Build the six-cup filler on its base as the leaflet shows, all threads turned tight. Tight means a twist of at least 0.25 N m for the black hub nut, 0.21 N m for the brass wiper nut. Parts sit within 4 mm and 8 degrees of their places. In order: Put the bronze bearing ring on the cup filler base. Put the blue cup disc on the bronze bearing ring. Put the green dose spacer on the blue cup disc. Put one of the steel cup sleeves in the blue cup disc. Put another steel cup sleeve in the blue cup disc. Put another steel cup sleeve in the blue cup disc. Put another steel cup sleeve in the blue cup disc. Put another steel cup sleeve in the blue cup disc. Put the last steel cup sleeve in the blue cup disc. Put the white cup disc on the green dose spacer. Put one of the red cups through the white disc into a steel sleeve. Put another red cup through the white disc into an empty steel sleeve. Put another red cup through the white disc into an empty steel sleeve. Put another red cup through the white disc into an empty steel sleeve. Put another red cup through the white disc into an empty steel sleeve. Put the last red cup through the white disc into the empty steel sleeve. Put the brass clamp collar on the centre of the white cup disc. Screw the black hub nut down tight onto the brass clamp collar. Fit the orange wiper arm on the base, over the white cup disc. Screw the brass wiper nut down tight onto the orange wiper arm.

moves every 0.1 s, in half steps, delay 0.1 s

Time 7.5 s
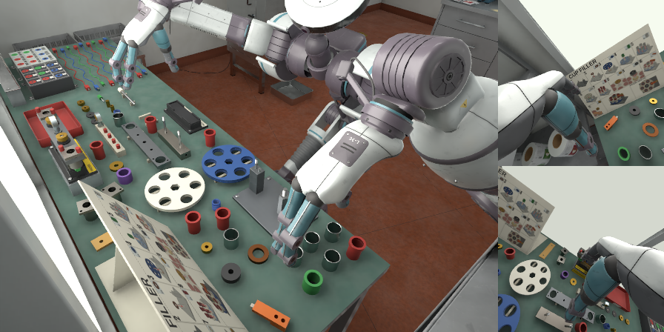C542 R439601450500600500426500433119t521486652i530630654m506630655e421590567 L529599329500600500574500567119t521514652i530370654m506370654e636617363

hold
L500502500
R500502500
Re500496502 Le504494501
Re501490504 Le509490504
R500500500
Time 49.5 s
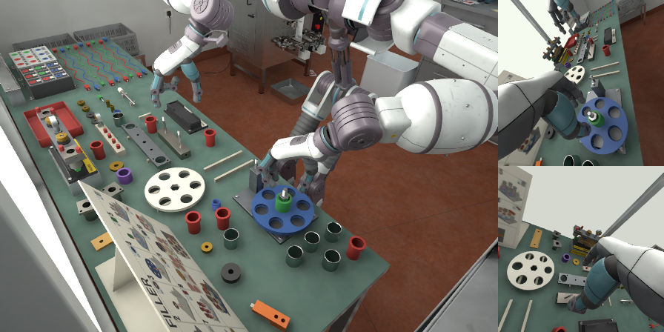C542 R453621452500600500405500468061t521503653i521613654m509555592e425545560 L529643395500600500593500464050t522477654i534407655m509407655e663583399

L500500500
Lt500504500i499494501m500505498
Lt500515502i496483502m498521485
Lt499527500i494471500m498537461
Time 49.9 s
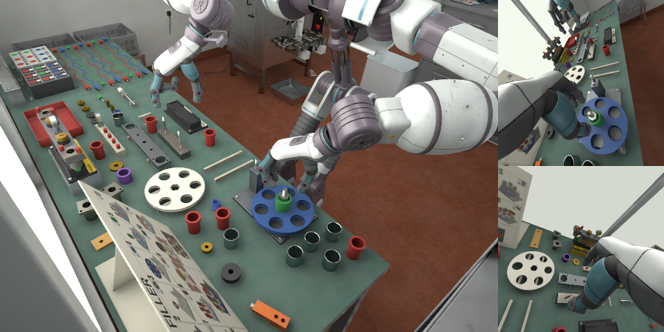C542 R453621452500600500405500468061t521503653i521613654m509555592e425545560 L529643395500600500593500464052t522479654i533404656m509410653e663583399

Lt500531498i491475498m500531449
Lt500522497i493481496m501516457
Li494491497m501503481
Lm501502492
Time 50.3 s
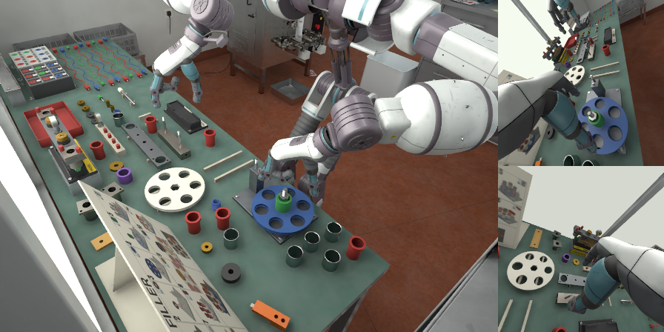C542 R453621452500600500405500468061t521503653i521613654m509555592e425545560 L529643395500600500593500464082t521512652i524373654m508445598e663583399

Lm500500496
L501500496t500499500i499501500m500500496
L502500473t500495501i500505501
L507500445t500492501i500508502
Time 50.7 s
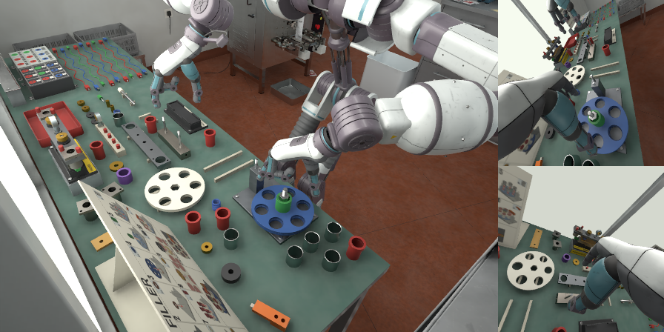C542 R453621452500600500405500468061t521503653i521613654m509555592e425545560 L529643394500600500593500464083t521512652i521372653m508446593e663583399

L510512422t500490501i500509501
L513526407t500490500i500510500
L513534405t500490500i500511500
L511536410t500489500i500510500
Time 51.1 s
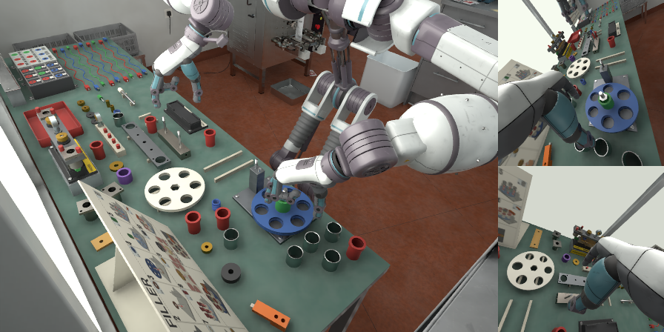C542 R453621452500600500405500468061t521503653i521613654m509555592e425545560 L531647377500600501593500464065t522500653i522384654m508446593e661585398

L509534425t500489500i500510500e482512492
L508532441t500488500i500511500
L503526467t500489500i500511500
L503522487t500490500i500511500
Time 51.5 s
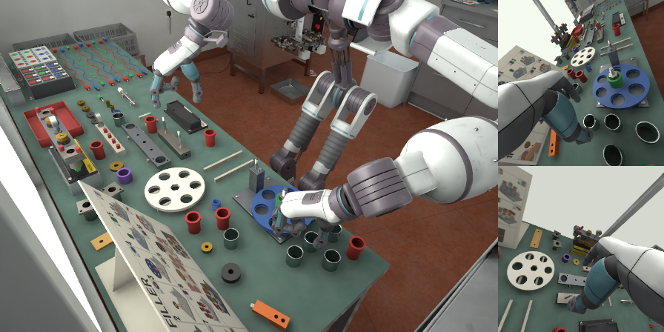C542 R453621452500600500405500468061t521503653i521613654m509555592e425545560 L533654362500600501593501464045t522487653i522398655m508446593e657588396

L502514498t500492500i500505500
L500508500t500498500i500505500
L500504500t500498500
Lt500500499i500502500
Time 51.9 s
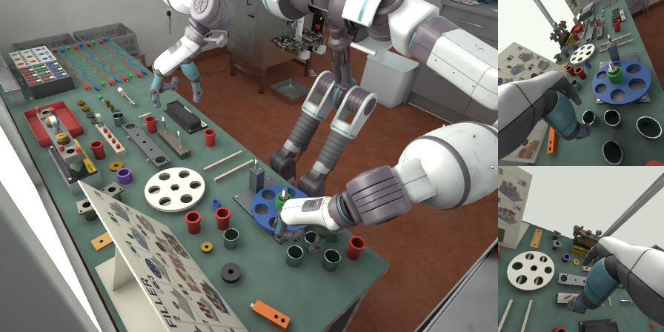C542 R453621452500600500405500468061t521503653i521613654m509555592e425545560 L533657361500600500593500464033t522479653i522406655m508446593e656589396

L500500500t500493499i500507499m500500498
Lt500499500i500501500m501500500
L500504500t500496500i500504500m500500499
L498522502t500502501i500497501m500500501
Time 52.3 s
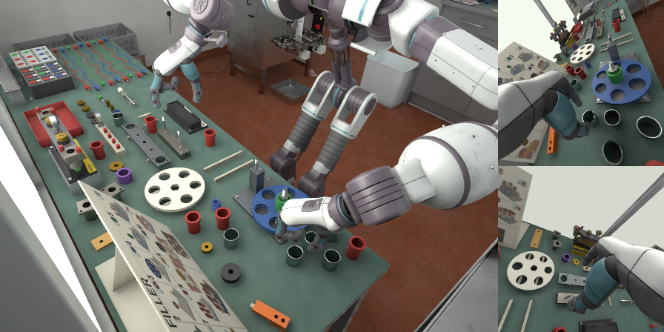C542 R453621452500600500405500468061t521503653i521613654m509555592e425545560 L533657361500600500593500464027t522475653i522410654m509446592e656589396

L498542502i500498500
L498544502
L500532500
L500520500
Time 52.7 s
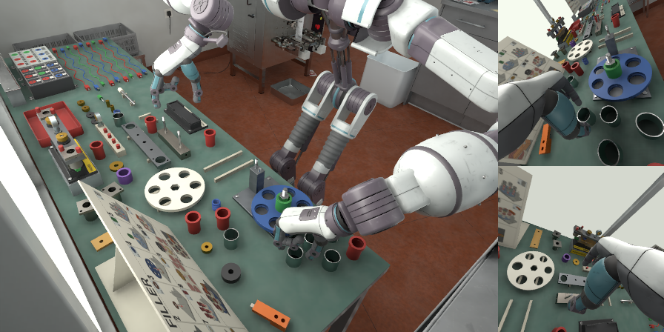C542 R453621452500600500405500468061t521503653i521613654m509555592e425545560 L533665361500600500593500464030t522477654i522408655m509446593e655591396

L500512502
L500508502
hold
hold
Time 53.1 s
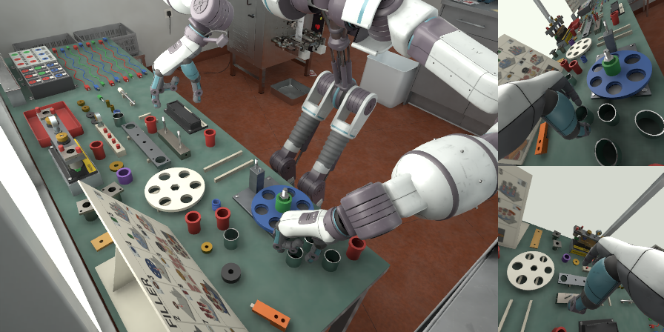C542 R453621452500600500405500468061t521503653i521613654m509555592e425545560 L533667361500600500593500464030t522477654i522408654m509446593e655592396

hold
Lt500495500i500503500
Lt500494499i500504500
Lt500494499i500504500
Lt500495500i501504500
Li501504500
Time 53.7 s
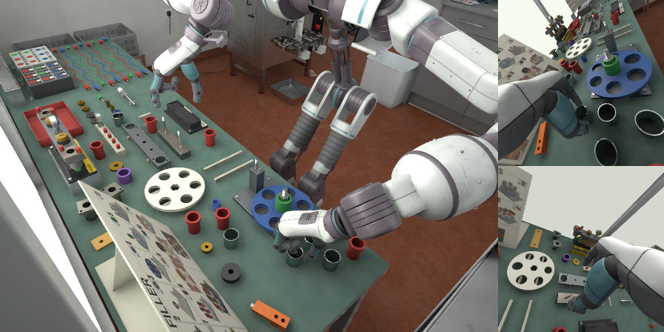C542 R453621452500600500405500468061t521503653i521613654m509555592e425545560 L533667361500600500593500464023t522472653i522411654m509446593e655592396

Li500504500
Lt499500500i500504500
Lt500493499i500506499m500500499
Lt501484496i502514497m500500496
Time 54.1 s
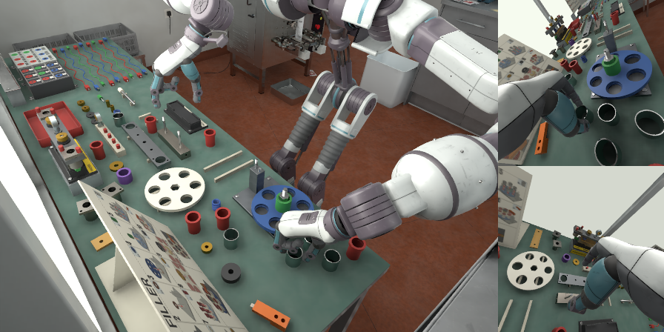C542 R453621452500600500405500468061t521503653i521613654m509555592e425545560 L533667361500600500593500464019t522470653i523414655m509446593e655592396

Lt502476493i503521494
L498486502m500500496
L494464509t502477494i503523494m500500496
L487446527m500500496
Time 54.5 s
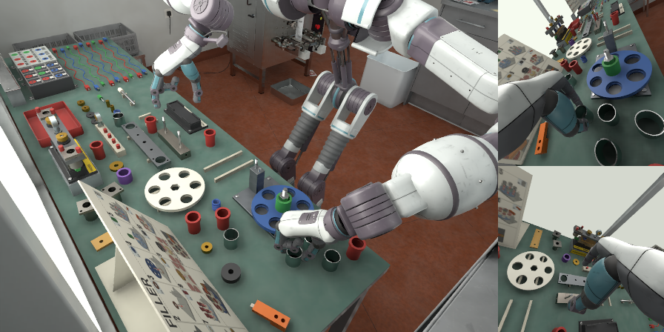C542 R453621452500600500405500468061t521503653i521613654m509555592e425545560 L533666361500600500593500464016t521467653i523415655m509446589e655592396

L480444549t503478494m500500496
L473452565m500500496
L469464574
L469476568i504523493m500500496e495492497
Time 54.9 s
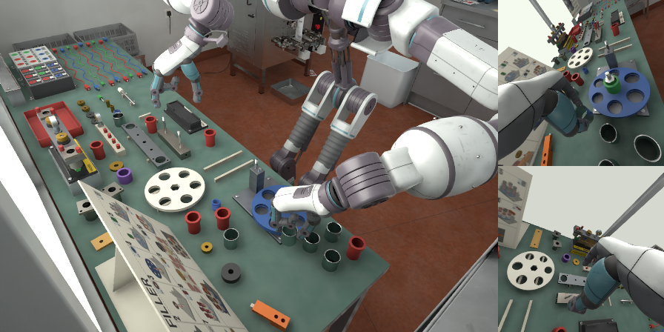C542 R453621452500600500405500468061t521503653i521613654m509555592e425545560 L529655371500600500593500464016t521467653i523415655m509446583e657589396

L475488556
L484500538
L494514520m500499498
L499514504
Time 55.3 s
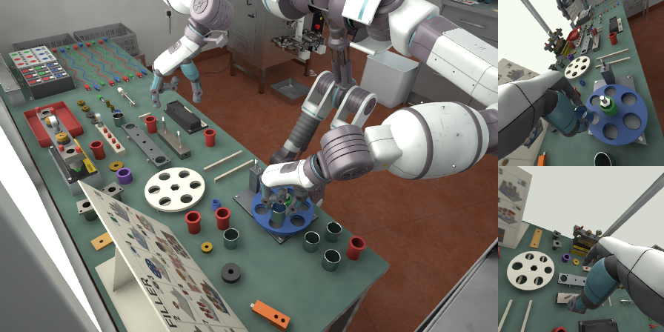C542 R453621452500600500405500468061t521503653i521613654m509555592e425545560 L524652383500600500593500464016t521467653i523416655m509446580e656589396

L500510500
L500506500
hold
hold
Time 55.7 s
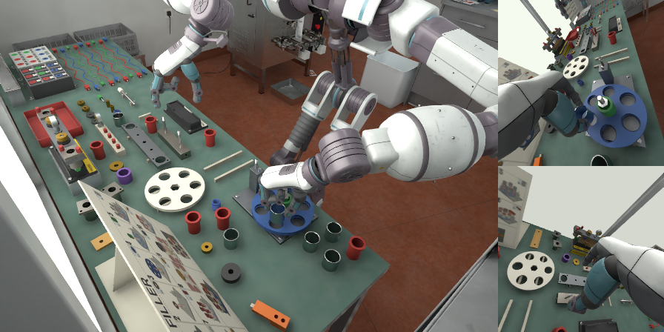C542 R453621452500600500405500468061t521503653i521613654m509555592e425545560 L523655384500600500593500464016t521467653i523416655m509445578e656589396

hold
L497512503495500485500
L495522505490500471500
L491522506491500475500
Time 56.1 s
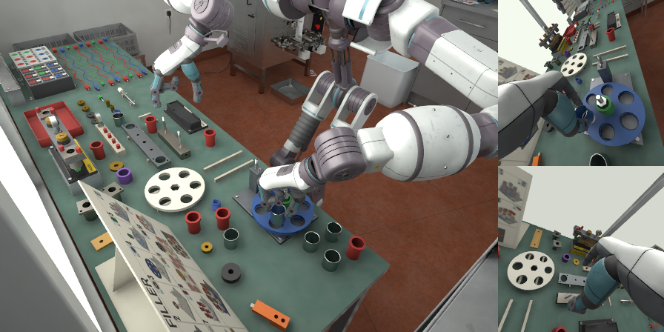C542 R454621452500600500405500468061t521503653i521613654m509555592e425545560 L524657385507600498593493464016t521467653i523416655m509445578e654590395

L492514502495500485500
L494508501499500496500
L495502503501500506500
L504502501506500517500
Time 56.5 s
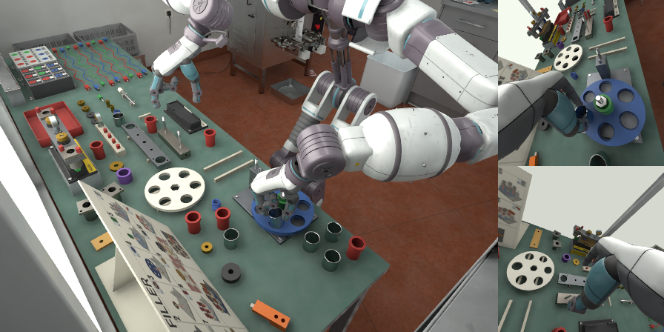C542 R453621452500600500405500468061t521503653i521613654m509555592e425545560 L522660385515599495592484465016t521467653i523416655m509445578e647594393

L514504497509500525500
L513506495508500521500
L507506496504500511500
L502504498501500504500
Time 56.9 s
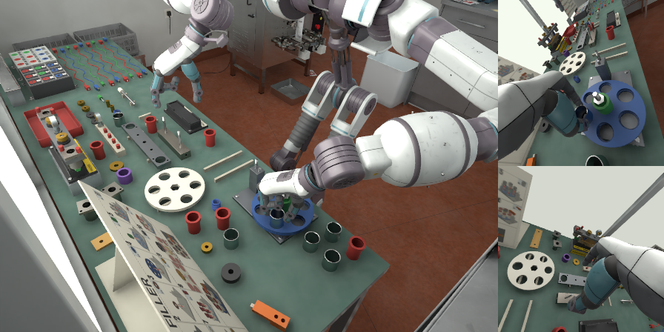C542 R453621452500600500405500468061t521503653i521613654m509555592e425545560 L524661385501600500593499464016t521467653i523416655m509445578e654591396

L500502500t504477494
hold
hold
Lt503483496i502517496
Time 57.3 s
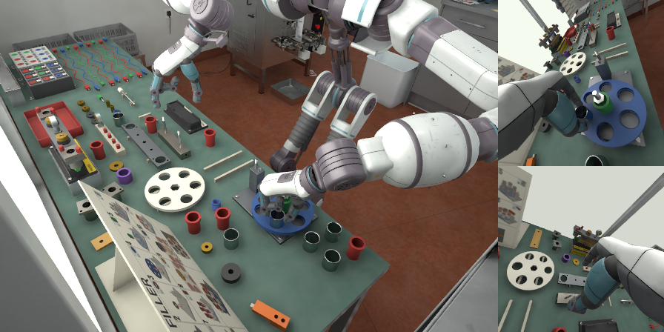C542 R453621452500600500405500468061t521503653i521613654m509555592e425545560 L523661384501600500593499464016t522467653i523416655m509445578e655591396

L500498500t501494499i501506499
Lt499500500i500499500
Lt499500500
L500498500t500501500
